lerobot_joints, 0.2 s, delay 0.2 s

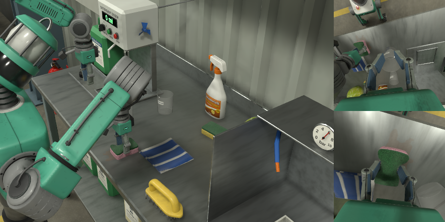R joints 124 -11 49 95 -49 -47 76, 411 57 30, 0 0 -100, -2 100 0, 45. L joints 170 18 20 121 -24 -57 32, 376 248 244, 0 0 -100, -2 100 0, 26. Torso joints 279. Base. Camera -67 -1011 950, 45 71 -55, 84 -54 0
{"right_j1.pos": 123.8, "right_j2.pos": -10.9, "right_j3.pos": 49.0, "right_j4.pos": 95.4, "right_j5.pos": -49.4, "right_j6.pos": -47.3, "right_j7.pos": 75.8, "right_grip.pos": 39, "left_j1.pos": 170.0, "left_j2.pos": 17.7, "left_j3.pos": 20.0, "left_j4.pos": 121.1, "left_j5.pos": -23.9, "left_j6.pos": -57.5, "left_j7.pos": 32.1, "left_grip.pos": 23, "t1.pos": 279.0, "forward.pos": 0.0, "left.pos": 0.0, "turn_left.pos": 0.0}

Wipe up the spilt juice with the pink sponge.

{"right_j1.pos": 126.9, "right_j2.pos": -7.0, "right_j3.pos": 46.8, "right_j4.pos": 103.9, "right_j5.pos": -51.1, "right_j6.pos": -43.5, "right_j7.pos": 77.2, "right_grip.pos": 38, "left_j1.pos": 169.9, "left_j2.pos": 17.7, "left_j3.pos": 20.0, "left_j4.pos": 121.1, "left_j5.pos": -23.9, "left_j6.pos": -57.5, "left_j7.pos": 32.1, "left_grip.pos": 23, "t1.pos": 279.0, "forward.pos": 0.0, "left.pos": 0.0, "turn_left.pos": 0.0}
